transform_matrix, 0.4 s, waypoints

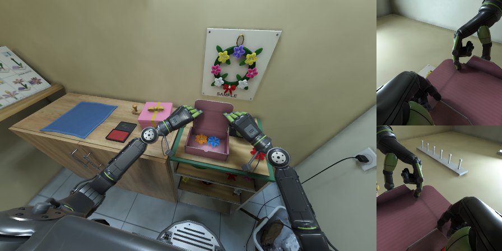R 538 -63 969, 81 45 -38, 3 61 79, 29, tips 15 16 124, 15 78 125, 6 44 74, -9 41 66, -21 40 59. L 537 81 964, 82 -44 -37, -4 61 -79, 31, tips 14 -15 124, 15 -78 125, 6 -44 74, -10 -40 66, -21 -39 60. Base. Camera 100 19 1345, 69 16 -71, 22 -97 0
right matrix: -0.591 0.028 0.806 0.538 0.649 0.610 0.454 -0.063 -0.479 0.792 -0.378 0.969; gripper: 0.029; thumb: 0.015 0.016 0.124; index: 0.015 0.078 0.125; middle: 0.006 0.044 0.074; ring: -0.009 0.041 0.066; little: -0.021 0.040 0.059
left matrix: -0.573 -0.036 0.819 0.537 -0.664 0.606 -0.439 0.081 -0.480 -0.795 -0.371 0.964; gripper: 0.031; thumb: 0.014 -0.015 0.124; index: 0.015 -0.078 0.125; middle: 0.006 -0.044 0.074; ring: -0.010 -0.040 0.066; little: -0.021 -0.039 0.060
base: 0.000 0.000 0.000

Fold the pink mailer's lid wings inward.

right matrix: -0.597 0.023 0.802 0.538 0.644 0.610 0.461 -0.058 -0.479 0.792 -0.379 0.968; gripper: 0.015; thumb: 0.021 0.020 0.125; index: 0.015 0.078 0.126
left matrix: -0.580 -0.034 0.814 0.537 -0.660 0.605 -0.445 0.078 -0.477 -0.796 -0.373 0.962; gripper: 0.016; thumb: 0.021 -0.020 0.124; index: 0.015 -0.079 0.125
